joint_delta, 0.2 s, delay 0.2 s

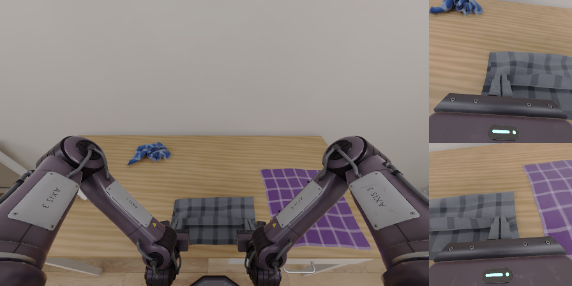R joints 80 18 -148 121 -32 -88 -5, 358 -131 866, 79 0 -62, 0 -100 0, 2. L joints 80 18 -148 121 -38 -87 1, 360 141 865, 79 1 -62, 0 -100 0, 3. Torso joints 821. Base. Head 0 45. Camera 137 0 1534, 70 0 -71, 0 -100 0

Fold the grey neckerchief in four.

R471512519510455475523501 L488509504510499487494501 B500500500 E500500
